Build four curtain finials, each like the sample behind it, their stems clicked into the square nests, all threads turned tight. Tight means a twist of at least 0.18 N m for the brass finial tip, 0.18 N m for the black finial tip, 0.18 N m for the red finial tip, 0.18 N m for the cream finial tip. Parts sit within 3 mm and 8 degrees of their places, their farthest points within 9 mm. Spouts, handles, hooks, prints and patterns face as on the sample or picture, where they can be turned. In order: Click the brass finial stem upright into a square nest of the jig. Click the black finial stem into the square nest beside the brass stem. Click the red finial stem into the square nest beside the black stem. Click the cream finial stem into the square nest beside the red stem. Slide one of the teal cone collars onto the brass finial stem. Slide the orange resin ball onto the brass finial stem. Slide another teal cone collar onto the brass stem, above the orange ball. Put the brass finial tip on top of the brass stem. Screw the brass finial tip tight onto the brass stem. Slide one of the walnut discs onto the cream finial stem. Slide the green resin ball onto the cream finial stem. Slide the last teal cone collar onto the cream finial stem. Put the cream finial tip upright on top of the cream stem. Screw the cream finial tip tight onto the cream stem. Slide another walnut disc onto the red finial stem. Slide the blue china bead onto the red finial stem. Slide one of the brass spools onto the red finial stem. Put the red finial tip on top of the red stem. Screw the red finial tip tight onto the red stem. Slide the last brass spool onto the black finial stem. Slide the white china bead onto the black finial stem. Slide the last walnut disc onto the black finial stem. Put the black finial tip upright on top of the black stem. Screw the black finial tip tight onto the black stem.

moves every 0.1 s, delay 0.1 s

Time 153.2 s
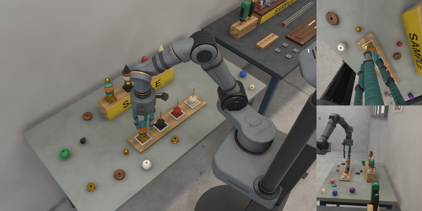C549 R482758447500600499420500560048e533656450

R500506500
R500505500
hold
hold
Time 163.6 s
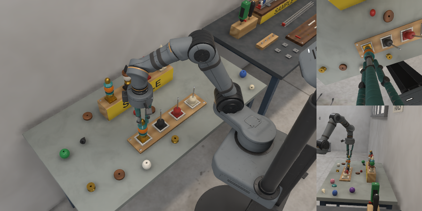C549 R479754449500600500558500581025e532655449

R500500501500551500500
R500500501500552500500
R500500501500552500500
R500500501500552499500
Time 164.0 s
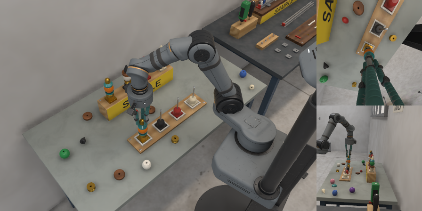C549 R479754449500600499598500517025e532654449

R500500501500552499500
R500500501500552500500
R500500501500552500500
R500500501500552499500
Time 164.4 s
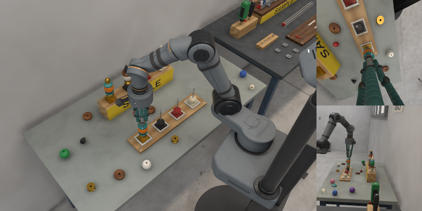C549 R479754449499600499582500442025e531653447

R500500501500552499500
R500500501500552499500e499500500
R500500501501548499500
R500500501500529500500
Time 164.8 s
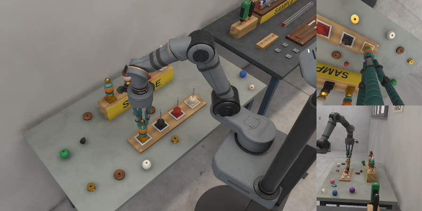C549 R479754449500600499519499402025e531653447

R500500501500510500500
hold
hold
R500500501501488500510
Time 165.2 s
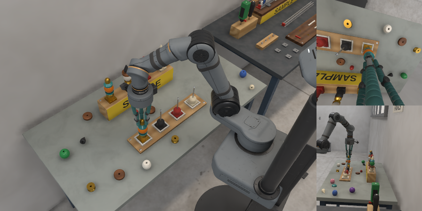C549 R479754449499600499510499401025e531653447

R500500501501474500508
R500500501500460500500
R500500500500451500500
R500500499500447500500
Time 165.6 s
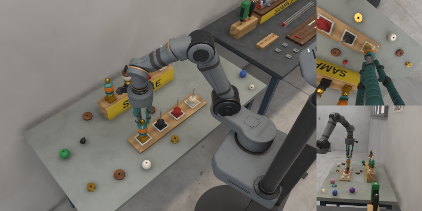C549 R479754450500600500561500421033e531653447

R500500499500446500500
R500500500500446500500
R500500500500446500500
R500500500500447500500
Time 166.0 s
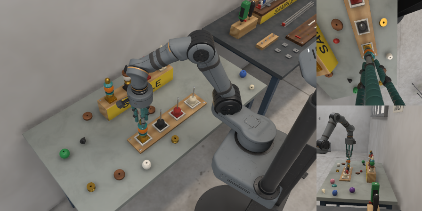C549 R479754450500600500600500490033e531654448

R500500500499447500500
R500500500499447500500
R500500500500447501500
R500500500500446501500
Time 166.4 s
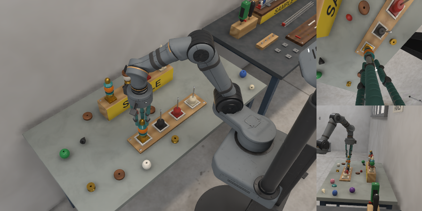C549 R479755449500600500576500565033e532654449

R500500500500447500500
R500500500500447500500
R500501500500446500500
R500500500500446500500
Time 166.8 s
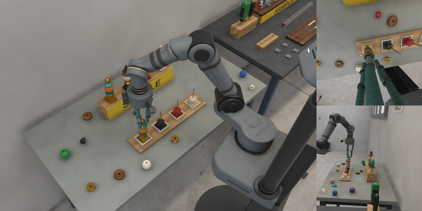C549 R479755449500600500505500600033e532655449

R500500500500447500500
R500500500500447500500
R500500500500447500500
R500500500500446500500
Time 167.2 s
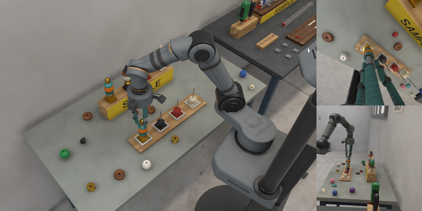C549 R479755449500600500439500579033e532655450

R500500500500447500500
R500500500500446500500
R500500500500447500500
R500500500500446500500
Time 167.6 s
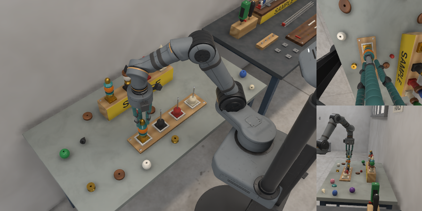C549 R479755449500600500400500500033e532656450

R500500500500446500500
R500500500500447500500
R500500500499451500500
R500500500499469500500
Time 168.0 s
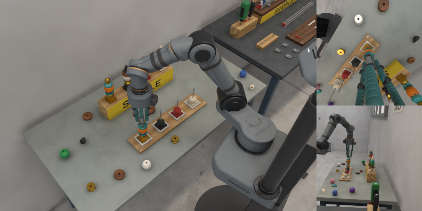C549 R479754449500600500430500429033e532656450

R500500500500489501500
hold
R500500500500500500500
hold
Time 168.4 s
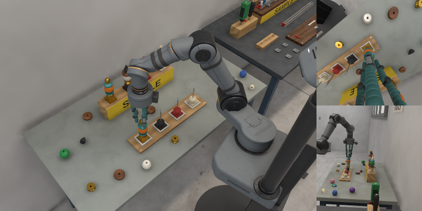C549 R479754449499600500437499422033e533656451

hold
R500500500500513500488
R501500500500526500500
R501500500500539499500e501502501
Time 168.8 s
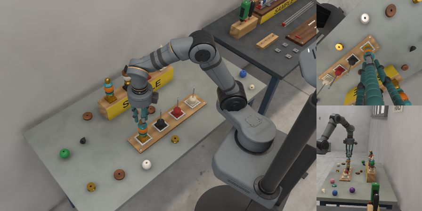C549 R479755449499600500424499435029e533656450

R500500500500549499500
R500500501500553500500
R500500501500553500500
R500500501500553500494
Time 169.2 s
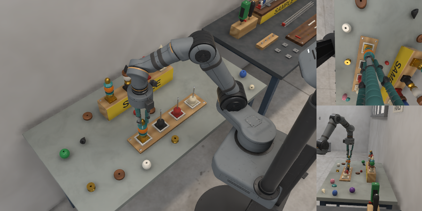C549 R479755449500600500400500507025e533656450

R500500501500553499500
R500500501500554499500
R500500501500552500500
R500500501500539500500
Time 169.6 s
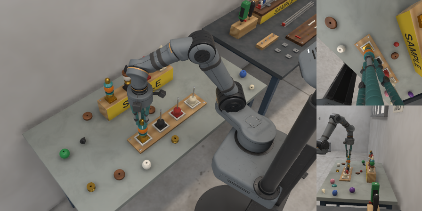C549 R479755449500600500436500577025e532655450

R500500501500524500500
R500500501500518500500
R500500501500518500500
R500500501500518500500
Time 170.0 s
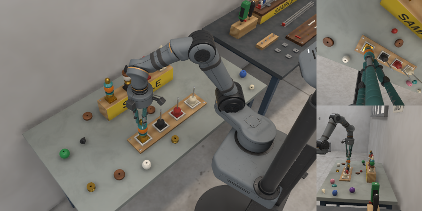C549 R479755449500600499464500593025e532655450

R500500501500520499500
R500500501500532499500
R500500501500545500500e500501502
R500500501500552500500
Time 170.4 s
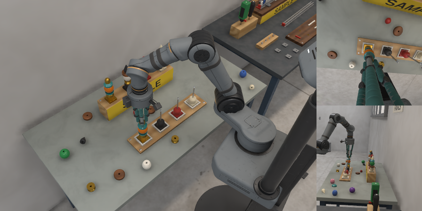C549 R479755449500600499512501599025e532655450

R500500501500554499500
R500500501500554499500
R500500501500554499500
R500500501500554499500
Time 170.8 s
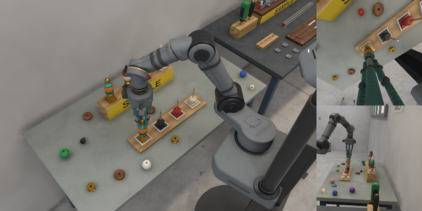C549 R479755449500600499580501560025e532655449

R500500501500554499500
R500500501501554499500
R501500501501554499500
R501500501500553500500
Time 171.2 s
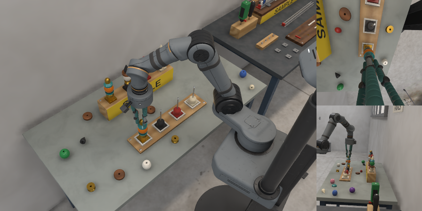C549 R479755449500600499598500482025e531654448

R501500501500553500500
R501500501500554499500
R501500501500554499500
R501500501500554499500e499500499
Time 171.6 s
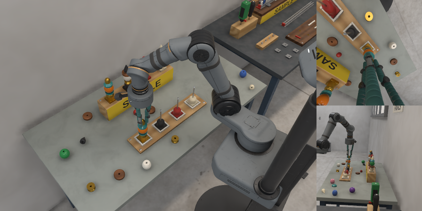C549 R479755449499600499555500416025e531653447

R501500501500550499500
R501500501500531499500
R501500501500511499500
hold
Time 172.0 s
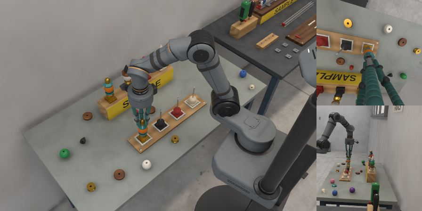C549 R479755449499600500510500401025e531653447

hold
R501500501500487499510
R501500501500474500506
R501500500500461500500
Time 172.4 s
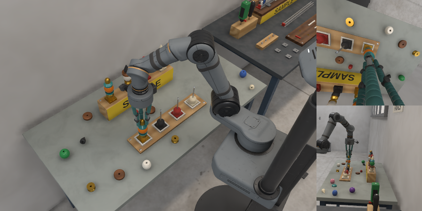C549 R479755450499600500528500404031e531653447

R500500499500451500500
R500500499500446500500
R500500500500446500500
R500500500500446500500
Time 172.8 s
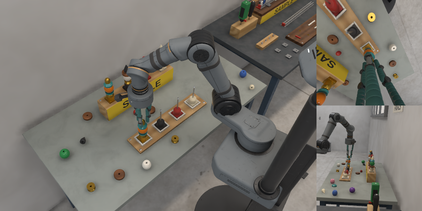C549 R479755449500600500582500443031e531653448

R500500500500446500500
R500500500500446501500
R500500500499447501500
R500500500500447500500
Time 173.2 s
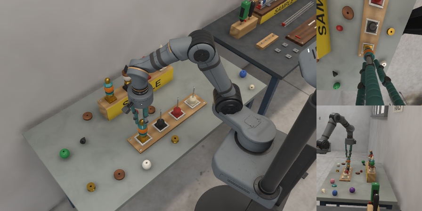C549 R480755450500600499595500530031e532654449

R499500500500447500500
R500500500500446500500
R500500500500447500500
R500500500500447500500
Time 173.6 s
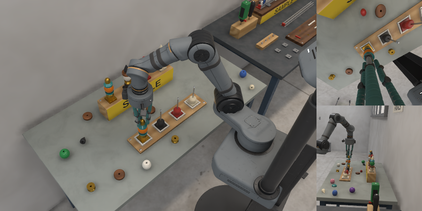C549 R479755449500600500544500590031e532655449

R500500500500446500500
R500500500500446500500
R500500500500447500500
R500500500500446500500
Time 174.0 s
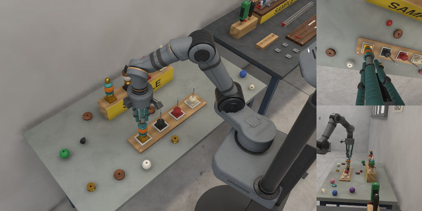C549 R479755449500600500465500594031e532655449

R500500500500446500500
R500500500499447500500
R500500500499446500500
R500500500500446501500
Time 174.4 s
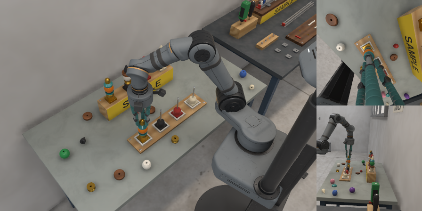C549 R479755449500600499408500539031e532656450

R500500500500447501500
R500500500500447500500
R500500500500446500500
R500500500500447500500
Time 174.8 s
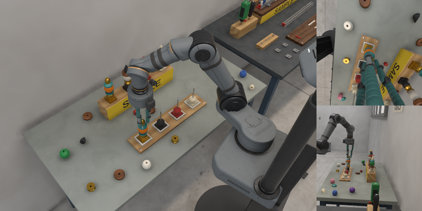C549 R479755449500600499408500460031e532656450

R500500500500450501500
R500500500500469501500
hold
hold
